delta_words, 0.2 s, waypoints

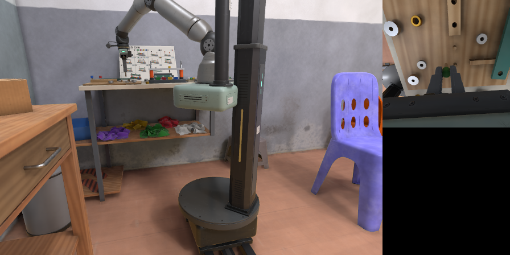R -418 -9 1391, 0 100 0, -24 0 97, 14. Base. Camera 876, 0 26 97, 100 1 0

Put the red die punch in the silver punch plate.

R down 14 tipaway 0 close 14 B500500500
